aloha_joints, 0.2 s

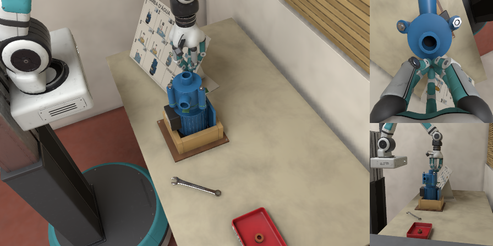R joints 4 15 123 -5 44 -93, 478 -46 282, -4 -6 -100, -4 100 -6, 10, tips 0 -13 147, 12 -4 147, 7 11 147, -8 11 147, -12 -4 147. Torso joints 750. Base. Camera 230 -786 973, 17 60 -78, 93 -37 -8
[0.076, 0.257, 2.151, -0.085, 0.767, -1.623, 0.06, 0.000, -0.013, 0.147, 0.012, -0.004, 0.147, 0.007, 0.011, 0.147, -0.008, 0.011, 0.147, -0.012, -0.004, 0.147, 0.750, 0.000, 0.000, 0.000]

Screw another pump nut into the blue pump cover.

[0.072, 0.256, 2.153, -0.093, 0.765, -2.067, 0.05, 0.000, -0.012, 0.146, 0.011, -0.004, 0.146, 0.007, 0.010, 0.147, -0.007, 0.010, 0.146, -0.011, -0.004, 0.146, 0.750, 0.000, 0.000, 0.000]
